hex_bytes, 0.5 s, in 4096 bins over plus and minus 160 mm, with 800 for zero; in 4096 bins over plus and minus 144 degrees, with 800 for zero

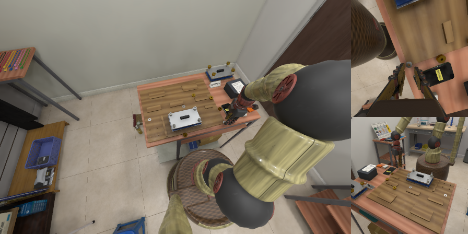R 340 719 365, 0 100 0, 3 0 100, 28. Camera 763, 0 88 47, 100 0 0

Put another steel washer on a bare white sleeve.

80B7E5882801800832C9A
